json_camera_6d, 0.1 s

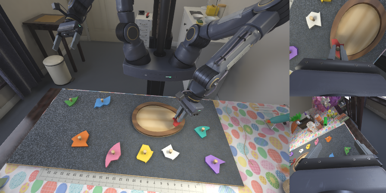R -373 -230 637, -17 96 -23, -92 -7 39, 110. L 156 98 630, -29 76 59, -41 -65 64, 13. Base. Camera 593, 3 -71 -71
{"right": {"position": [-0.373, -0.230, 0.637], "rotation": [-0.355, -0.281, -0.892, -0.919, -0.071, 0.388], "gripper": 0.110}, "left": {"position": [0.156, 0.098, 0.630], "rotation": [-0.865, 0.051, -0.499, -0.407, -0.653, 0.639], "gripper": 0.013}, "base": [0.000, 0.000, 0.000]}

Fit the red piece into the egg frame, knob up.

{"right": {"position": [-0.373, -0.230, 0.637], "rotation": [-0.355, -0.282, -0.891, -0.919, -0.071, 0.388], "gripper": 0.110}, "left": {"position": [0.150, 0.104, 0.630], "rotation": [-0.877, 0.032, -0.480, -0.380, -0.658, 0.650], "gripper": 0.000}, "base": [0.000, 0.000, 0.000]}
